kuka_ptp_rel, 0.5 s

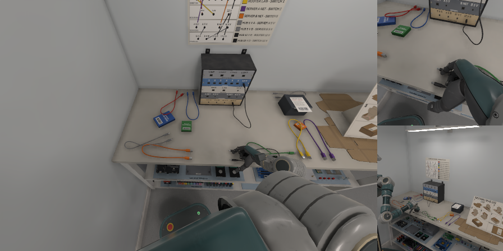R joints -45 11 43 128 62 -63 8, 245 -324 20, 12 51 -85, 90 -42 -12, 53, tips 15 0 124, 15 93 125, 7 44 74, -10 40 66, -22 39 60. Torso joints 722. Base. Camera 116 -31 633, 54 -21 -82, -37 -93 0

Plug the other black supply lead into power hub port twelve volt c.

PTP_REL {A1 -2.00, A2 -0.93, A3 -2.79, A4 -1.36, A5 1.57, A6 10.08, A7 -5.99}
GRIP(27.3)
SET_thumb({thumb_x -0.3, thumb_y 15.8, thumb_z -17.3})
SET_index({index_x 0.9, index_y -21.4, index_z -17.2})
